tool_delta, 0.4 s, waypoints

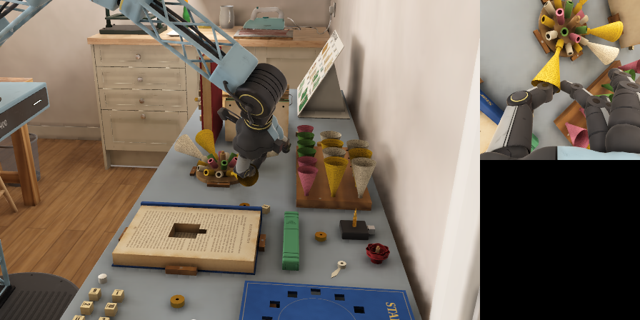R 32 474 1104, -3 82 57, 61 -44 66, 0, tips 0 -12 175, 30 96 176, 0 8 177, -30 95 177. Base. Camera 1379, 0 38 92, 100 0 0

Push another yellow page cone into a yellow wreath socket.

R506502509500500500501t500507497i500500500m500489495r500500500 B500500500
